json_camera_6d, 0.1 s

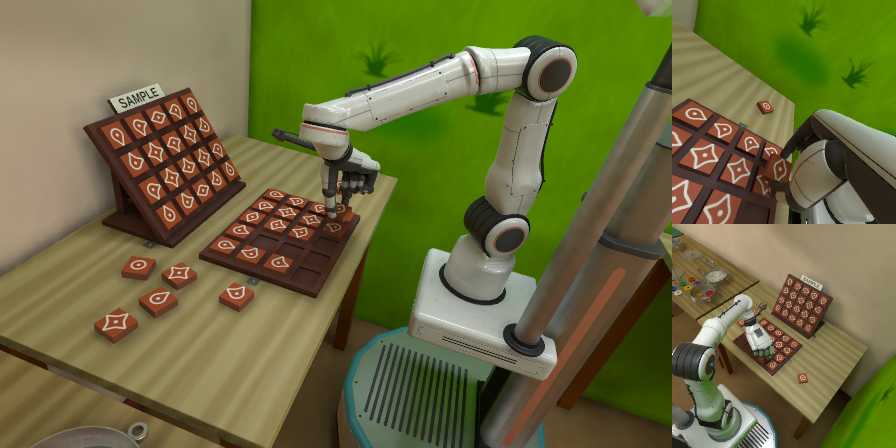R 8 -45 1020, -6 80 59, 47 -50 73, 26, tips 21 33 177, 21 97 179, 9 64 89, -14 60 80, -31 59 73. Base. Camera 602, 14 -83 -55
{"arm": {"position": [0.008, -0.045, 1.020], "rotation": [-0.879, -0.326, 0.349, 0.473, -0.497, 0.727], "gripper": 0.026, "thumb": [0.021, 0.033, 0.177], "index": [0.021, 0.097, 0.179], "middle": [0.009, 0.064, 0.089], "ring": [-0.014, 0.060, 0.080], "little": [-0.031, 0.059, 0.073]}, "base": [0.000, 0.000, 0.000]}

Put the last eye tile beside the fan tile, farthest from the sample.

{"arm": {"position": [-0.010, -0.006, 0.987], "rotation": [-0.929, -0.261, 0.263, 0.366, -0.527, 0.767], "gripper": 0.011, "thumb": [0.022, 0.047, 0.174], "index": [0.023, 0.082, 0.175], "middle": [0.009, 0.063, 0.089], "ring": [-0.014, 0.060, 0.079], "little": [-0.030, 0.059, 0.073]}, "base": [0.000, 0.000, 0.000]}
